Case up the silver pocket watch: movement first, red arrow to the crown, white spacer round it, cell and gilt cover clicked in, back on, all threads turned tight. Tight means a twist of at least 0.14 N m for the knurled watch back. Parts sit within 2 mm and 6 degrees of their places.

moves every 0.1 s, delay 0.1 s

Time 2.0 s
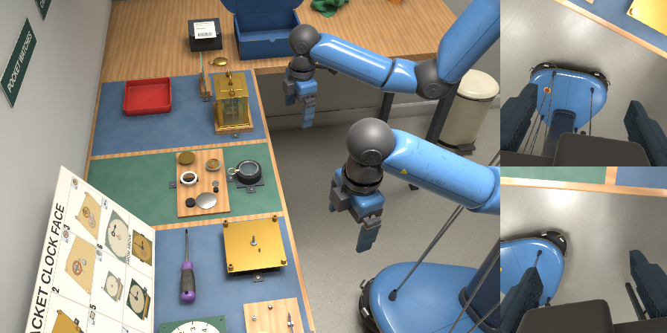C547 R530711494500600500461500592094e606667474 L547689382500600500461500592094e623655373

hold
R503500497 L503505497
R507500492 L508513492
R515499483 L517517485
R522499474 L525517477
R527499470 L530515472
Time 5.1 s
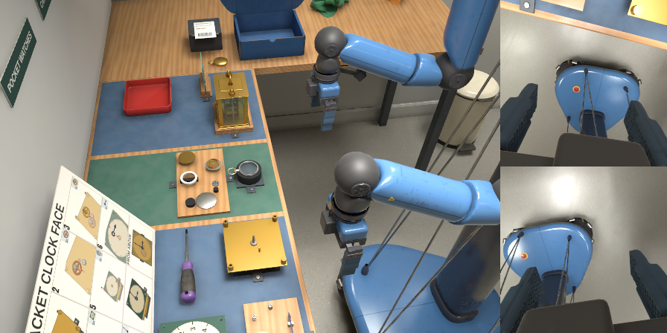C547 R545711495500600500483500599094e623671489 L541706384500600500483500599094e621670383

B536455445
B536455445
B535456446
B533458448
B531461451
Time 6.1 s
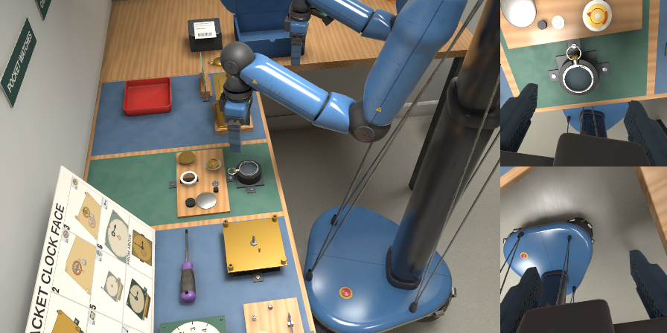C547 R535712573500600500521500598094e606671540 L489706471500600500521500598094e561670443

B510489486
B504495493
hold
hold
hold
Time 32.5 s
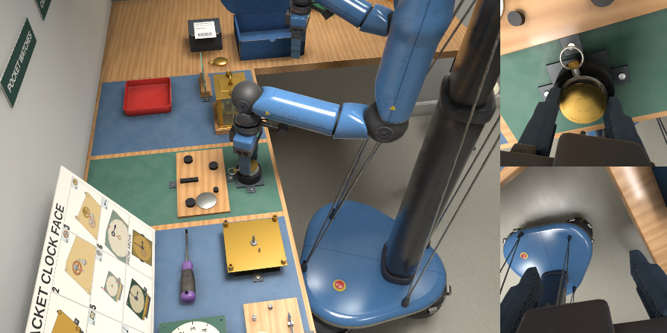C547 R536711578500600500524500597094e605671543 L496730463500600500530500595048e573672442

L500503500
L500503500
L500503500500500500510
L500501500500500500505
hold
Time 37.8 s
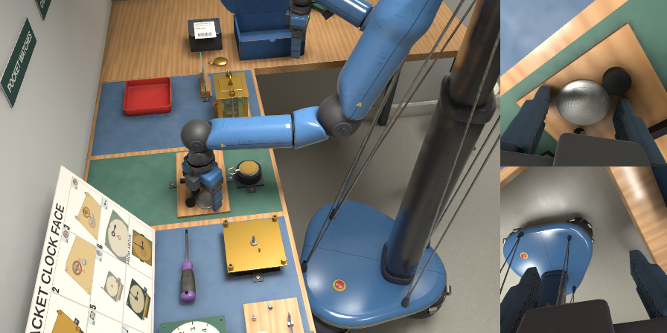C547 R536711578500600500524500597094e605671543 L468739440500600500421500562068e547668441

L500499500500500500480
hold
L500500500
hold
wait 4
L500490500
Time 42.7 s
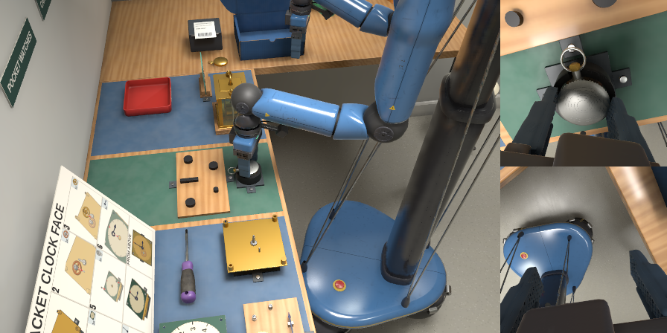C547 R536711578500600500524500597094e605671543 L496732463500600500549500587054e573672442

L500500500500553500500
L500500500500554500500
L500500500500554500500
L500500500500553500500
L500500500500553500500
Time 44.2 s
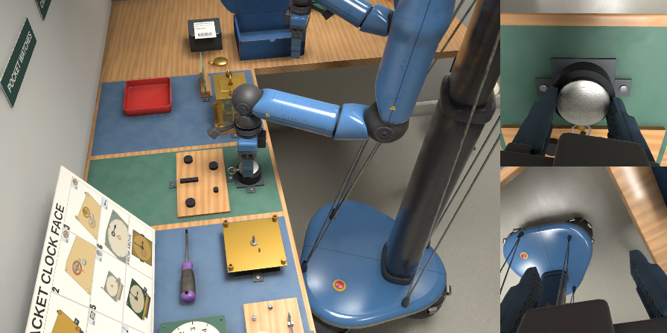C547 R536711578500600500524500597094e605671543 L496732463500600500494500400054e573672442

L500500500500500500510
L500500500500500500509
hold
hold
L500500500500498500500
L500500500500486500500
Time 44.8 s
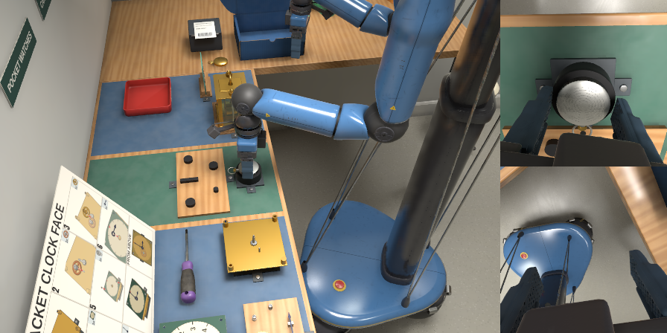C547 R536711578500600500524500597094e605671543 L496732463500600500494500400064e573672442

L500500500500472500500
L500500500500459500500
L500500500500450500500
L501499500500447500500
L501499500500447500500
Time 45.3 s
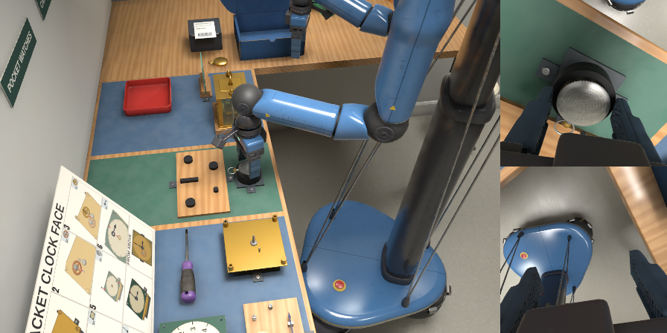C547 R536711578500600500524500597094e605671543 L496732463500600500560500420063e573672442

L500500500500447500500
L500500500500446500500
L500500500500446500500
L500500500500447500500
L500500500500447500500
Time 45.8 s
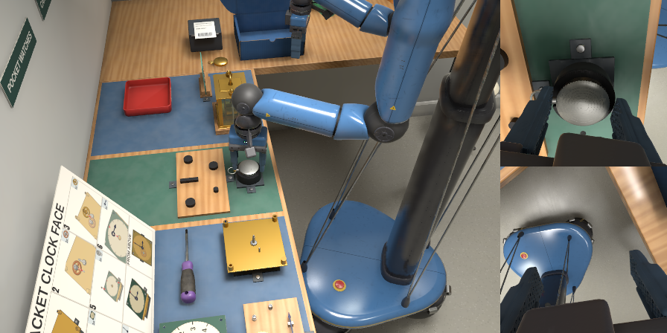C547 R536711578500600500524500597094e605671543 L496732463500600500599500511063e573672442

L500499500500447500500
L500499500500446500500
L500500500500446500500
L500500500500447500500
L500500500500447500500
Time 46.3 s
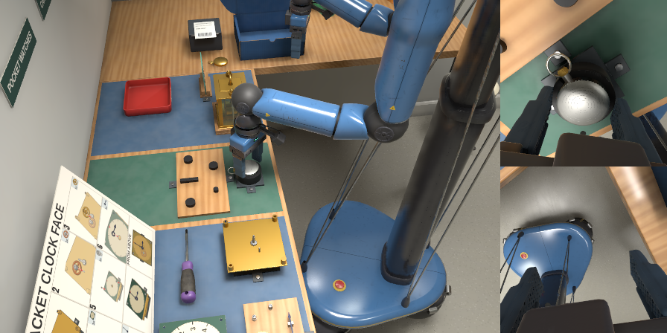C547 R536711578500600500524500597094e605671543 L496732463500600500551500586063e573672442

L500500500501447500500
L500500500501447500500
L501500500500446500500
L501500500500446500500
L500499500500447500500
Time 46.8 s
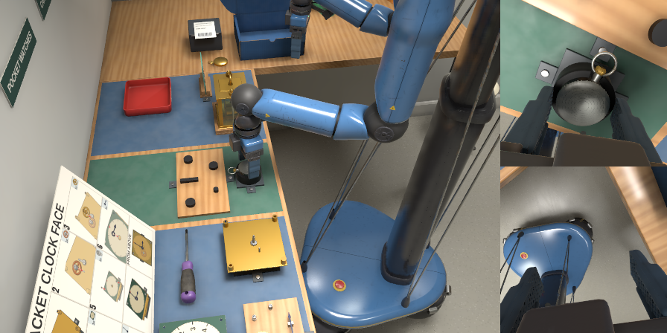C547 R536711578500600500524500597094e605671543 L496732463500600500444500583063e573672442

L500499500500447500500
L500500500500446500500
L500500500500446500500
L500500500500447500500
L500500500500447500500
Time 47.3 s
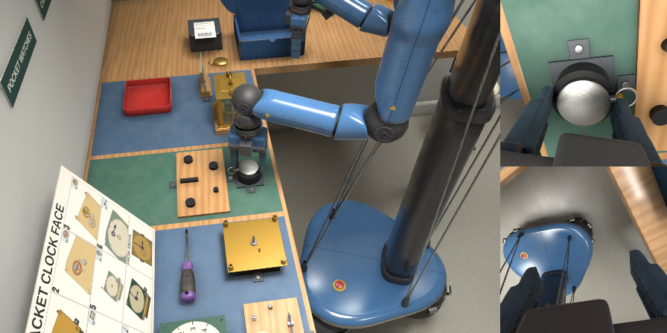C547 R536711578500600500524500597094e605671543 L496732463500600500400500505063e573672442

L500500500500446500500
L500499500500448501500
L500499500500456501500
L500500500500465500500
L500500500500480500500
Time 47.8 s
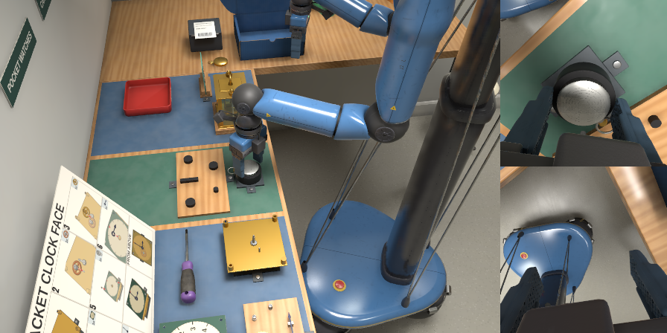C547 R536711578500600500524500597094e605671543 L496732463500600500444500417063e574672442

L500500500500494500500
hold
L500500500500500500486
hold
hold
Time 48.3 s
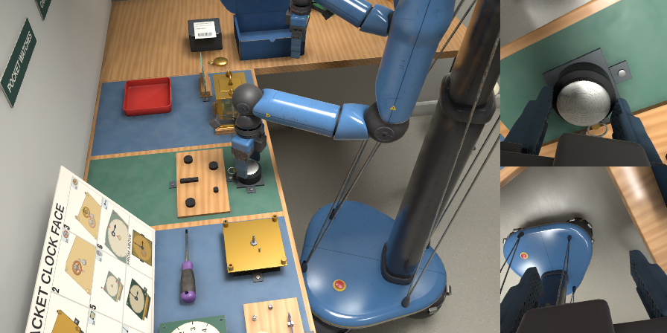C547 R536711578500600500524500597094e605671543 L496732463500600500455500411057e574672442

hold
L500499500500503500500
L500499500500515500500
L500499500500528500494
L500499501500541500500
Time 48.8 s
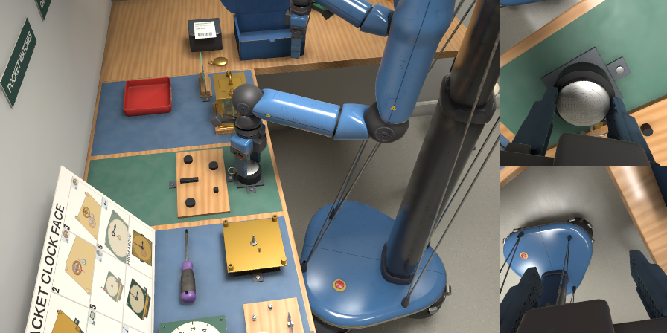C547 R536711578500600500524500597094e605671543 L496732463500600500436500424054e574672442

L500499501500549500500
L500499500500552500500
L500499500500553500500
L500500500500554500500
L500500501500554500500
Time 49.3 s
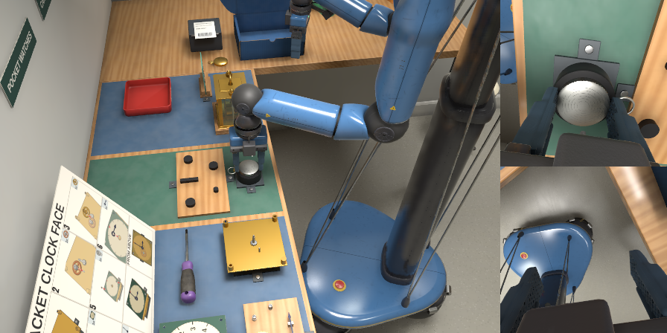C547 R536711578500600500524500597094e605671543 L496732463500600500400500502054e573672442

L500499501500554500500
L500499500500553500500
L500499500500553500500
L501500500500554500500
L501500501500554500500
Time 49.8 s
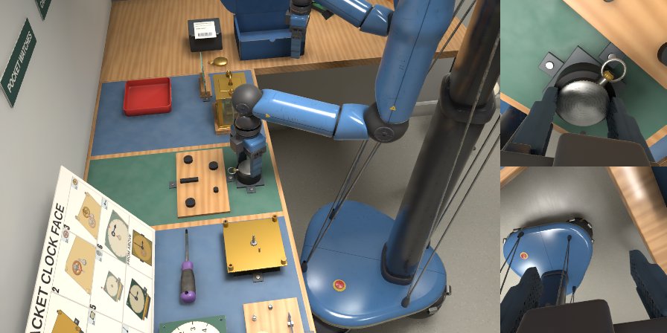C547 R536711578500600500524500597094e605671543 L496732463500600500460500591054e573672442

L500499501500553500500
L500499500500553500500
L500499500500554500500
L500500500499554500500
L500500500499553500500
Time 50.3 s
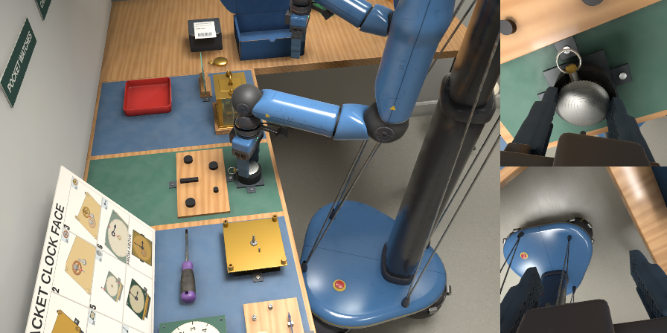C547 R536711578500600500524500597094e605671543 L496732463500600500558500582054e573671442

L500499500500553500500
L500500500500554500500
L500500501500553500500
L500499501500553500500
L500499500500554500500
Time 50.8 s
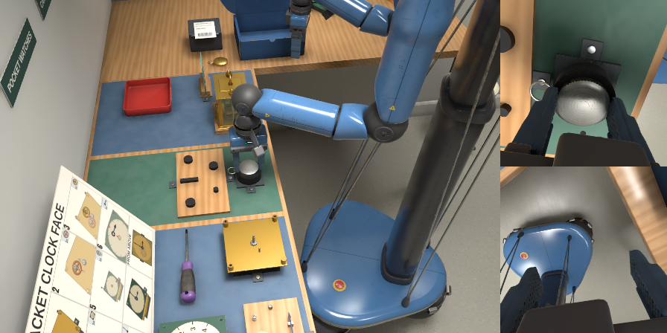C547 R536711578500600500524500597094e605671543 L496732463500600500600500493054e573672442

L500500500500553500500
L500500500500553500500
L500499500500554500500
L500499500500554500500
L500499501500552500500
